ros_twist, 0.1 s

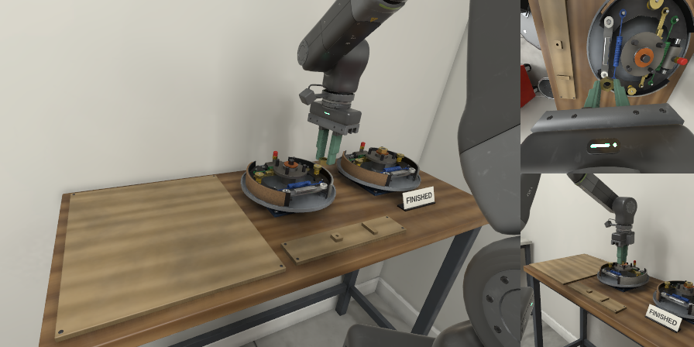R 534 161 127, -1 0 -100, 70 71 -1, 23. Base. Camera -142 242 386, 90 9 -43, 15 -99 9

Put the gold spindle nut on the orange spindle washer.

twist: {linear: {x: 0.074, y: 0.214, z: 0.001}, angular: {x: -0.03, y: -0.02, z: 0.96}}
gripper: {position: 0.000}
cmd_vel: {linear: {x: 0.000, y: 0.000}, angular: {z: 0.00}}
